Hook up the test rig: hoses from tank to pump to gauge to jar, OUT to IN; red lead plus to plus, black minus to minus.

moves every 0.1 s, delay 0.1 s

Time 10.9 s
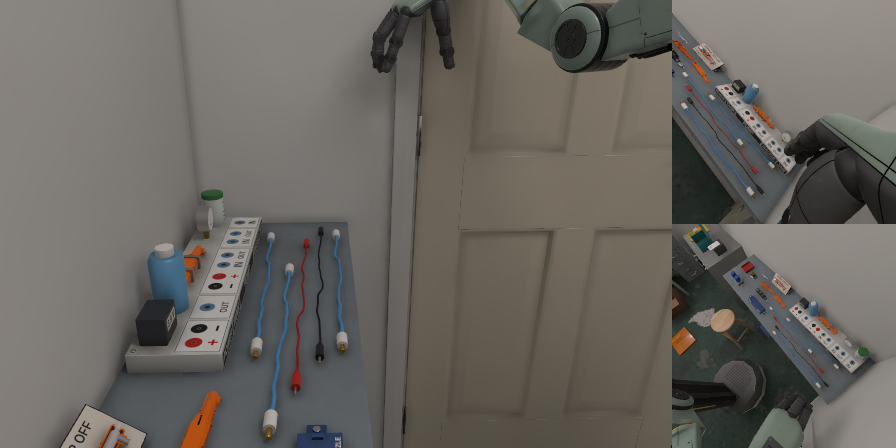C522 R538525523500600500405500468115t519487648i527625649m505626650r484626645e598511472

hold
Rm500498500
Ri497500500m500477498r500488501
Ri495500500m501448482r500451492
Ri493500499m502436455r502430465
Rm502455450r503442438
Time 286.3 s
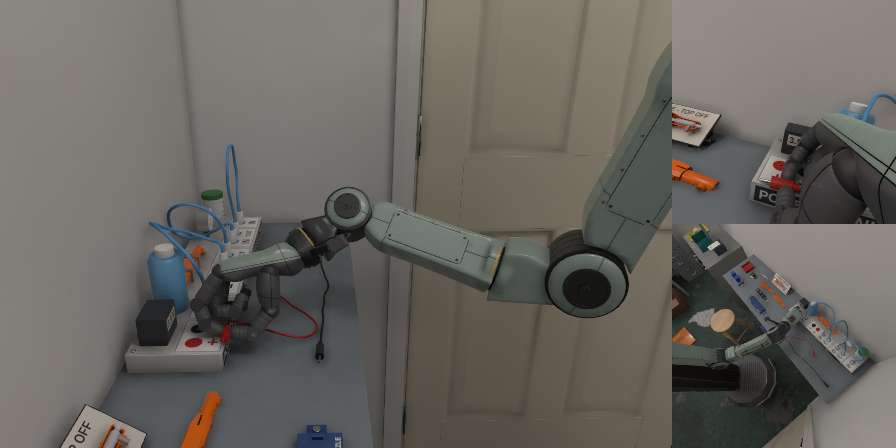C522 R458610415472584453405470505000t521545628i525569630m508553578r486551570e583585417

R500491500t504516491i503483491m500501498r500501497
R500491500t503512493i502487493m500501497r500501497
R500493500t503509496i502490496
R500495500m500500499
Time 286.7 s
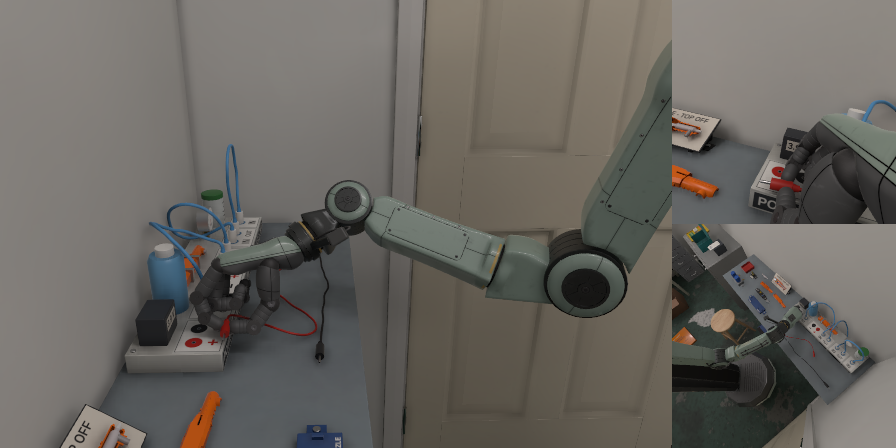C522 R458607415472584453405470505000t520544628i525569630m508554575r486552567e583585417

Rr500500501
hold
hold
R499499499504499501500
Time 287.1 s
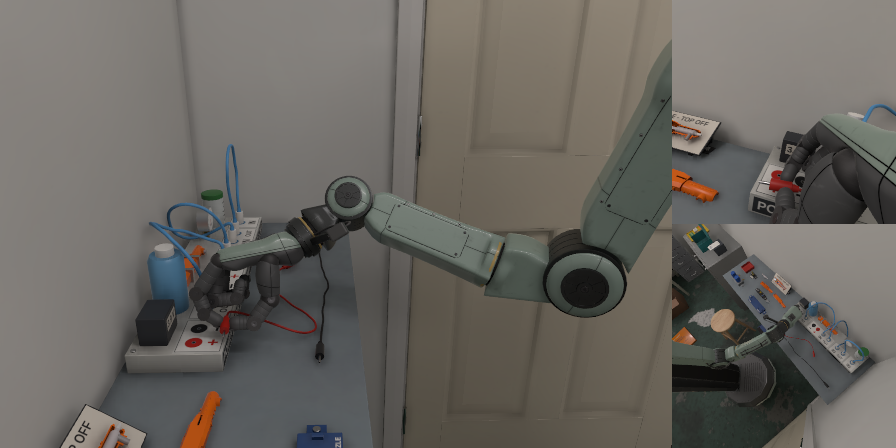C522 R458606415472584453405470505000t521544629i525569631m508554575r486552567e583585417

R498497498508498503500
R498494497511497504500
R498493496513496505500
R498492496514495505500
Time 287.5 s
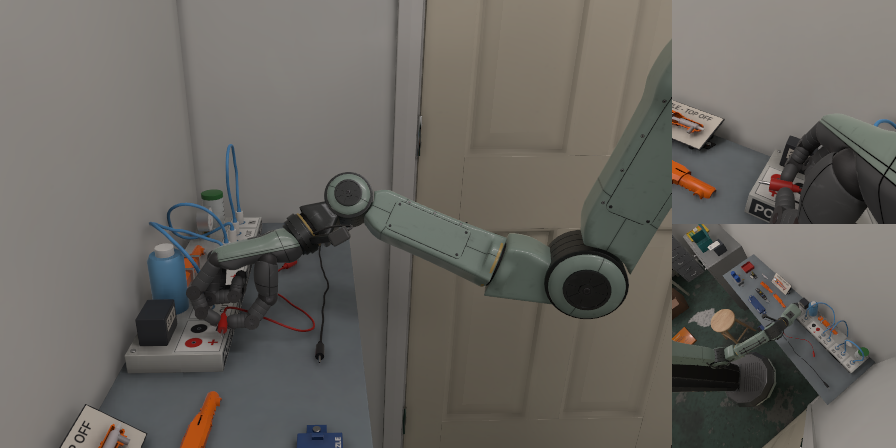C522 R457604414469588465406465495000t521544629i525569631m508554575r486552567e583585416

R498493496515495505500
R497493496515495505500
R498494496514495505500
R497494496515495505500
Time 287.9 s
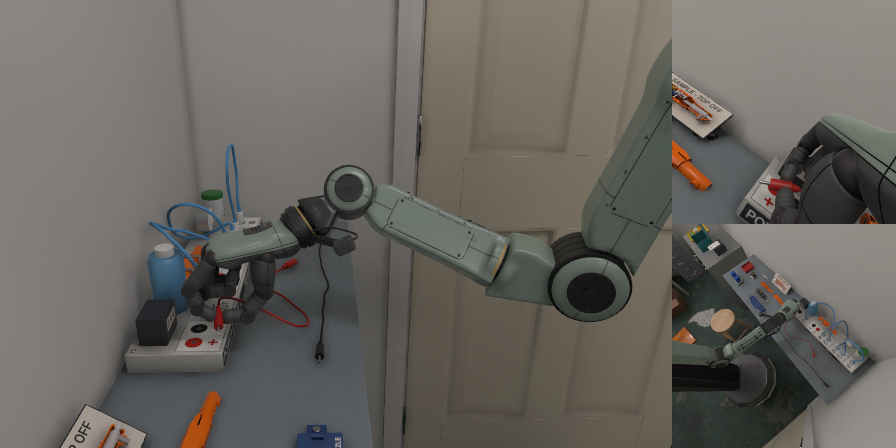C522 R456601413464592483410461480000t521544629i525569631m508554575r486552567e583585414

R497495496515496505500
R497495497514496506500
R497496497514495506500
R497496497515495505500
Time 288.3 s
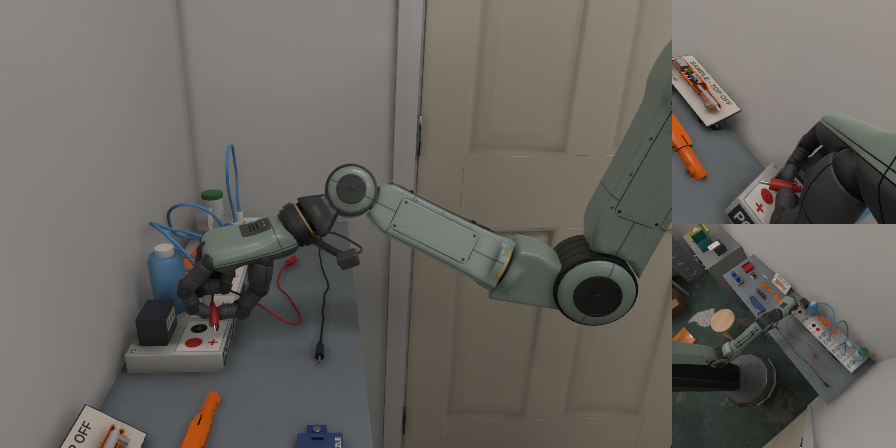C522 R454599413457590501416460464000t521544629i525569631m508554575r486552567e583585412

R497497498514496505500
R496498498514496505500
R496499498514495505500
R496499498514495505500
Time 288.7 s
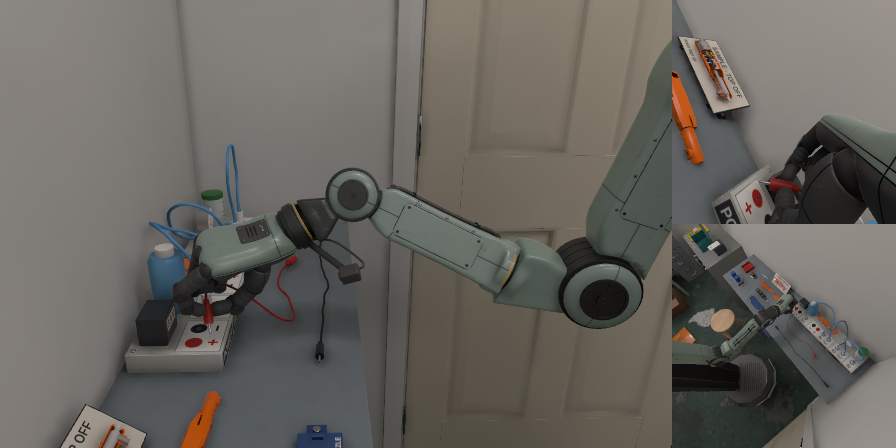C522 R452598412449584518422463450000t521544629i525569631m508554575r486552567e584586411

R496500499514496505500
R496501499514496505500
R495501498515495505500
R495501499516495506500
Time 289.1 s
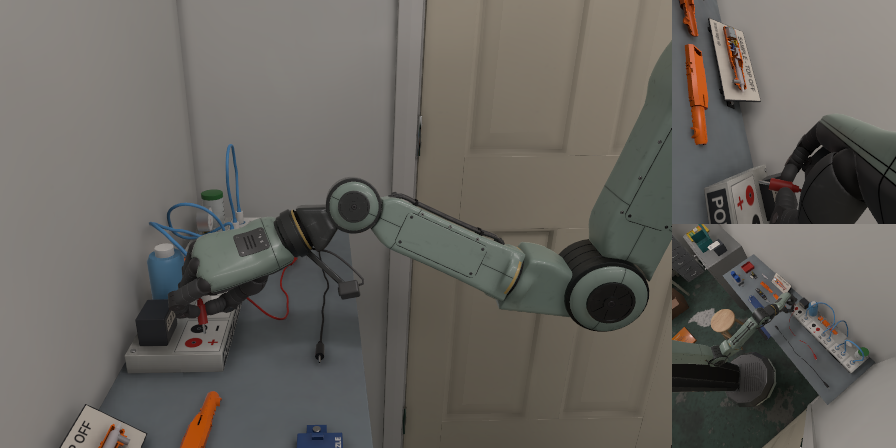C522 R450597412441575532428470437000t521544629i525569631m508554575r486552567e585586410

R495502499516495506500
R495503499515495505500t503512493i502488493m500500501
R496503500514496505500t503510495i502490495
R497504500513496505500
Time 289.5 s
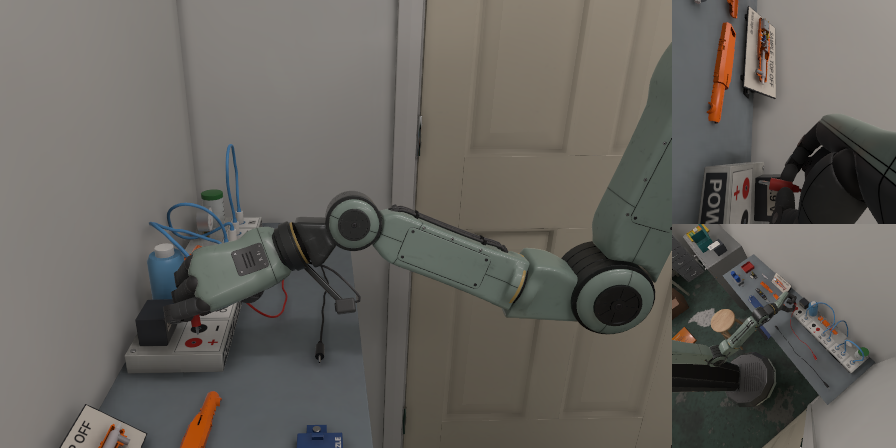C522 R447598413433561543435481426000t521544628i525569631m508554575r486552567e586586409

R497505499512496504500
R497505499510497504500t502510495i501490495
R498504500509497503500
R499502500505498502500
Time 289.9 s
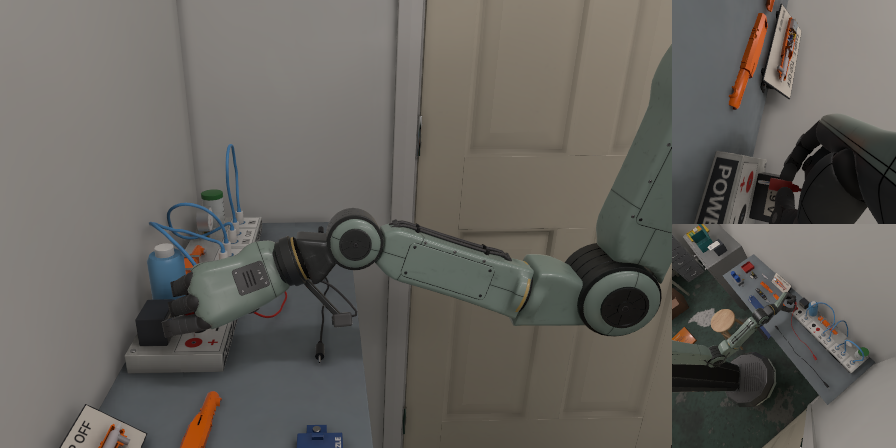C522 R446600413428549549440490421000t521544628i525569631m508554575r486552567e588587408

hold
R500500500500500500500
hold
R500500500
R501502501499500501500
R501504502497500501500
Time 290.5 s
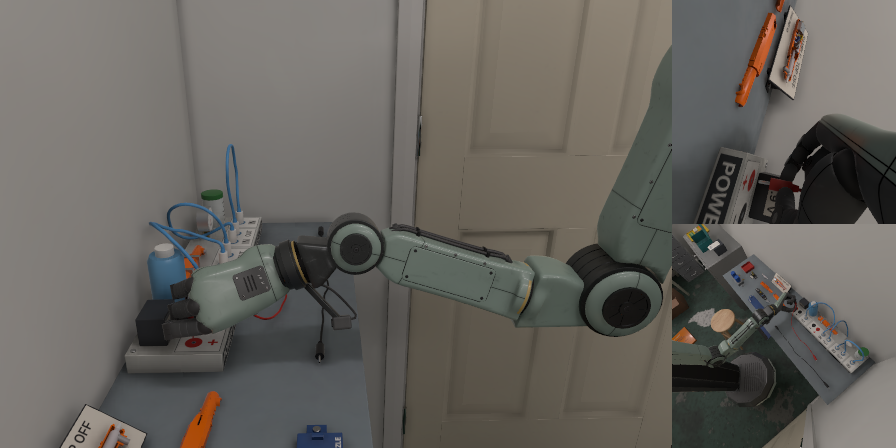C522 R445600413427548549440490420000t521544628i525569631m508554575r486552567e588587408

R501505502498500501500
R500504501
R500504500
R500503499
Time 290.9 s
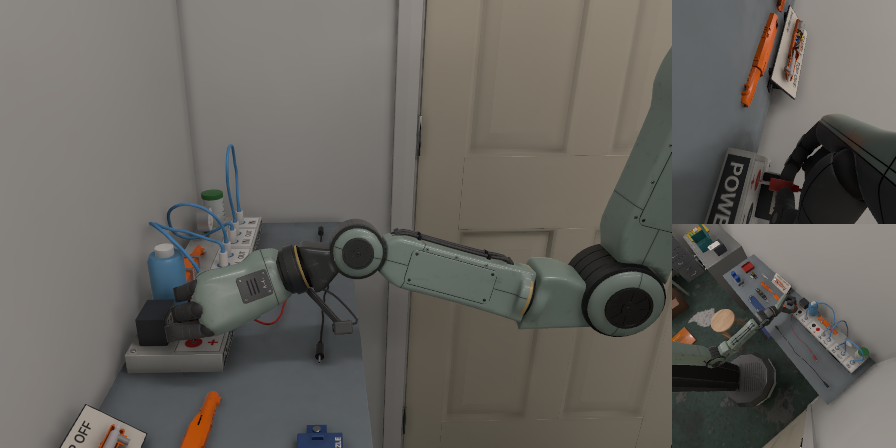C522 R446602413426548548441488420000t521544628i525569631m508554575r486552567e589587408

R500504499
R500504500
hold
Rt503511495i502489494
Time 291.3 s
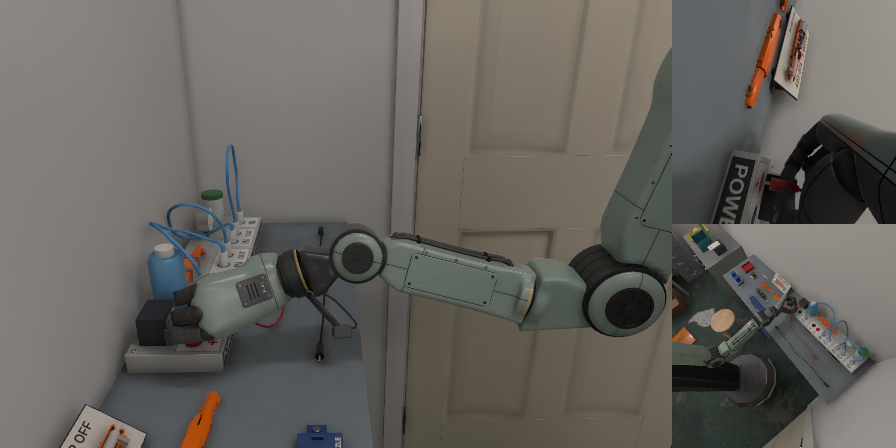C522 R446603413426548548441488421000t521544628i525569631m508554575r486552567e589587408

R500502500t503513494i502487493
Rt503515492i502485491
Rt504518490i503482489
R500503501t505520489i504480488
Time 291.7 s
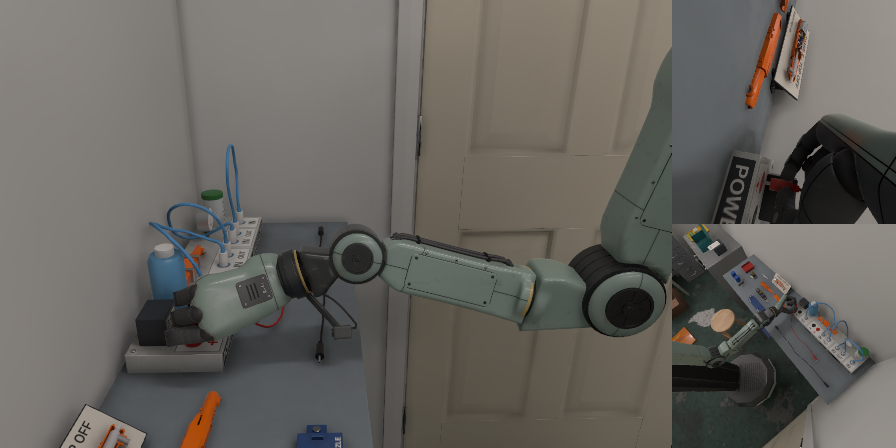C522 R446603413426548548441488421000t520544628i524569631m508554575r486552567e589587408

Rt505521488
R500504500i504480488
R500504500
R500504500
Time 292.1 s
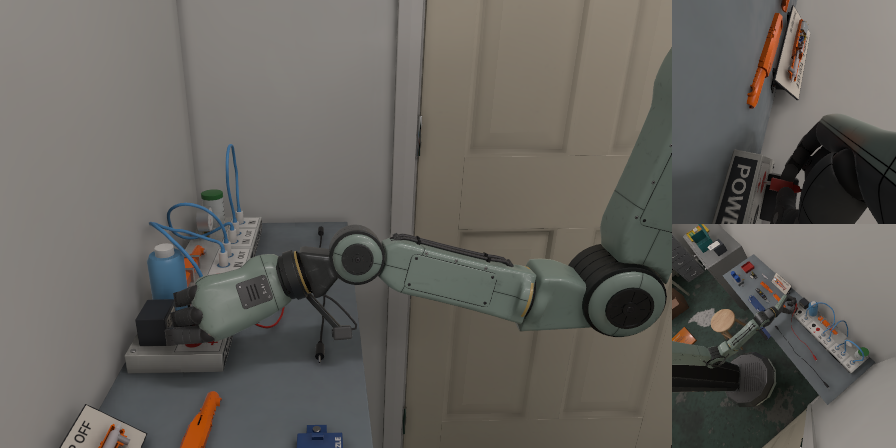C522 R446604413426548548441488421000t520544628i525569630m508554575r486552567e589587408

R500504500
hold
hold
R500502501t505521488i504479487
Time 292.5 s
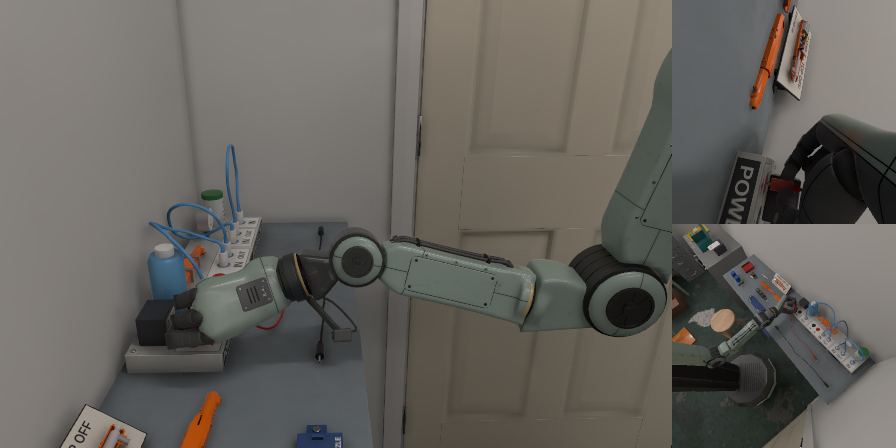C522 R446604413426548548441488421000t520544628i525569630m508554575r486552567e589587408

R500501501
Rt504515491i503485491m500499503r500498503
Rt503504497i501496497m500498509r500499506
Rt502496500i499504500m500499508r500497509
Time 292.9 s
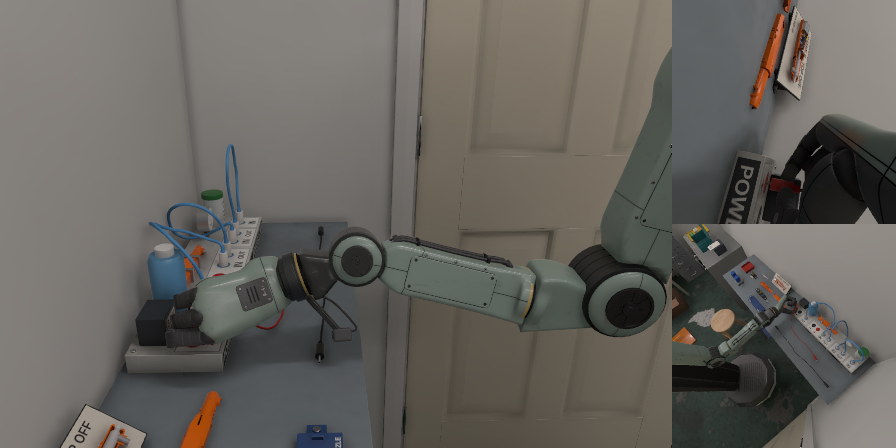C522 R446604413426548548441488420000t520544628i524569630m508553577r486551569e589587408

Rt502495501i499506500m500499509r500499507
R500501500t502495501m500500506r500499506
Rm500499504r500499504
Rt500499500m500501502
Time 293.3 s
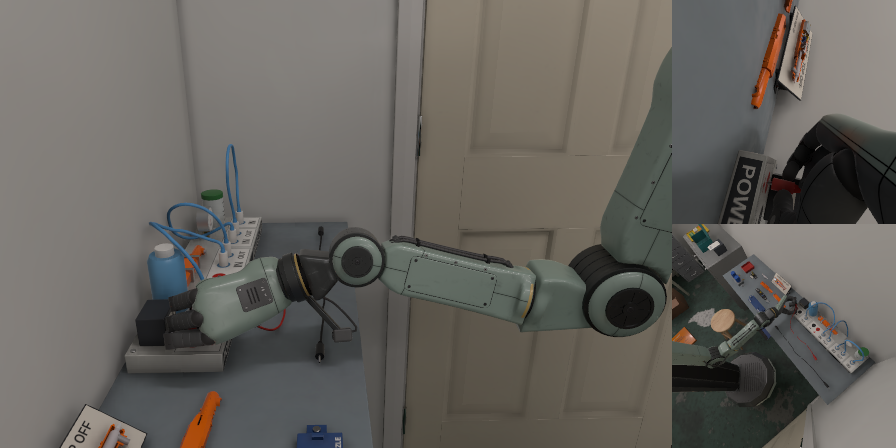C522 R446604413426548548441488420005t523539629i524575630m508552588r486549578e589587408

R500498500i500499500
R499494499502500498500
R498489499505500496500
R498486499507500495500
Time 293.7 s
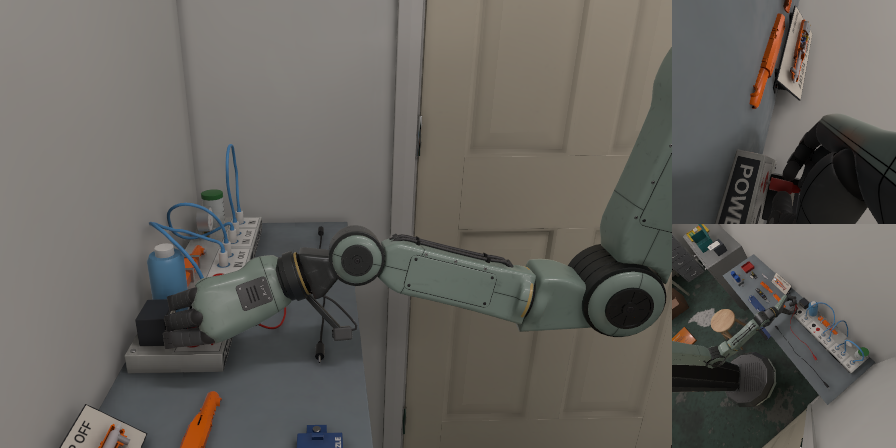C522 R445603413427548549440491420006t523538629i524574630m508553589r486548580e588586408

R498486500506500495500
R499492500504500497500
hold
hold
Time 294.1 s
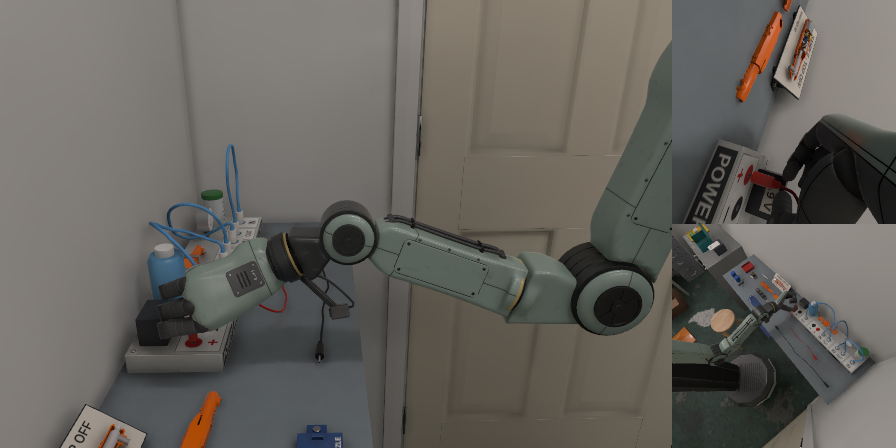C522 R445598413430548553440501420006t523538629i524574630m508553589r486548580e585586408

Rt500501500i500499500
Rt500504500i501495500
hold
Rt500504500i501495500
Ri500495500
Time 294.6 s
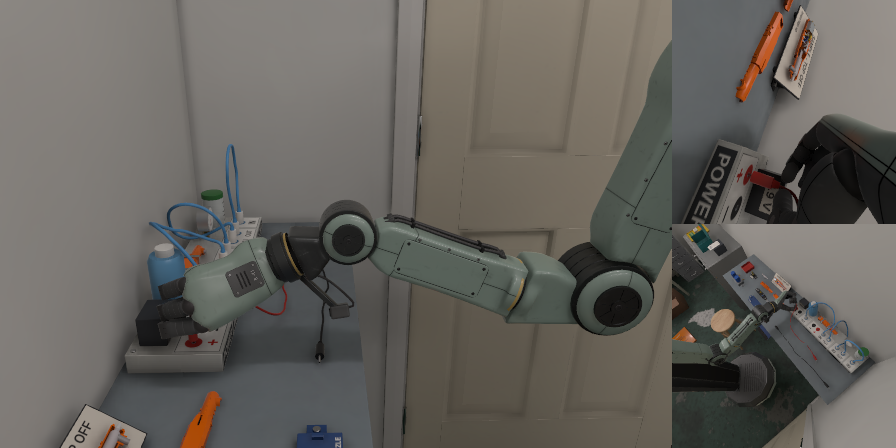C522 R445598413430548553440500420000t523542629i525570630m508553589r486548580e585586408

Rt499503500i500495500
Rt499503500i500495500
Rt500504500i501495500
Rt500504500i500498500
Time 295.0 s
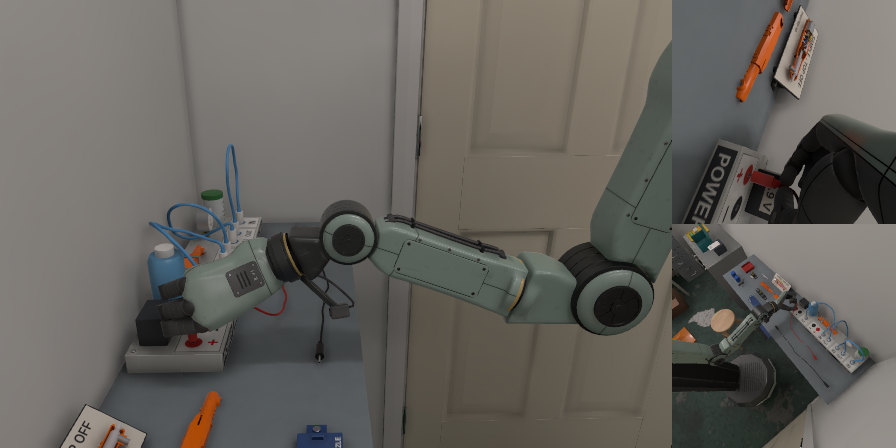C522 R445598413430548553440500420000t522544629i525564631m508553589r486548580e585586408

Rt500505500i500500499
Rt500501499i500498499
Rt501507495i502491495m500500498r500500498
Rt502511493i503487493m500499496r500500496
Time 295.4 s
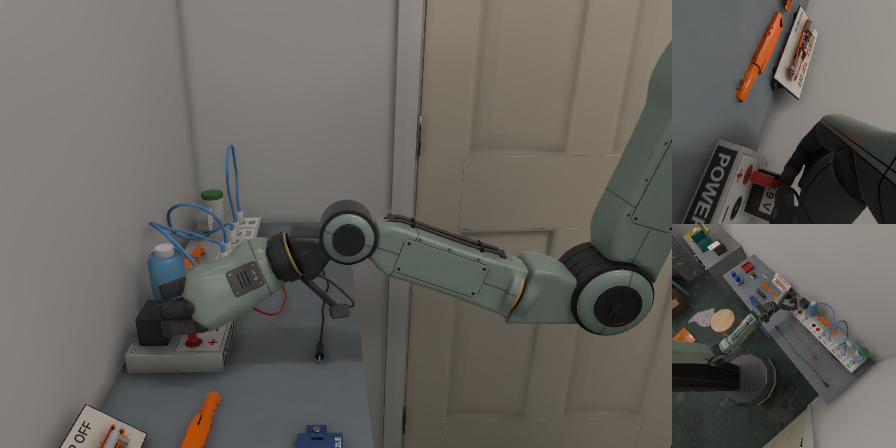C522 R445598413430548553440500420000t522546629i525565631m508553589r486548580e585586408

Rt501510494i502489494
Rt500506497i501494497m500500496r500500496
R500502500t500503499i501497499m500500496r500500497
R500504500r500501497
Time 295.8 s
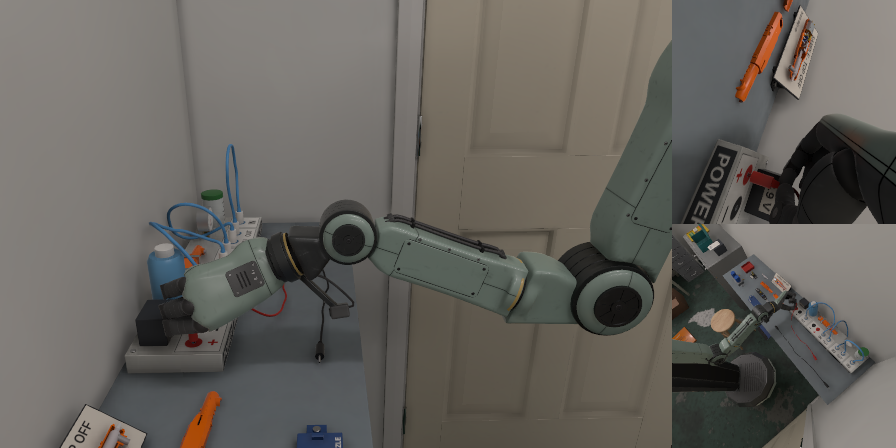C522 R445598413430548553440500420000t523547628i525561630m508552584r486548575e585586408

R500507500r500501499
R500511501m500500501
R500513501i500496498r500500501
R501514501t501505498i500495497
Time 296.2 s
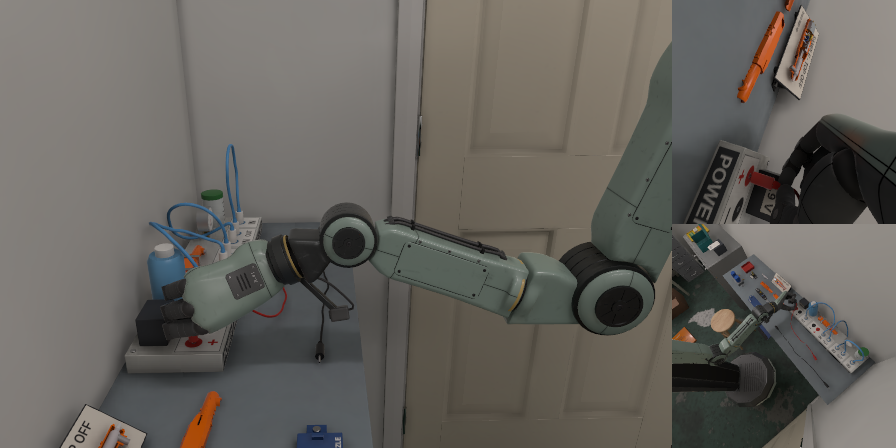C522 R445599413430548553440500420000t521547628i526562631m508552583r486549573e585586408

R500512500i501494497
R500513500t502506498
R500514501i501493497
R500514501t504507497i501492496
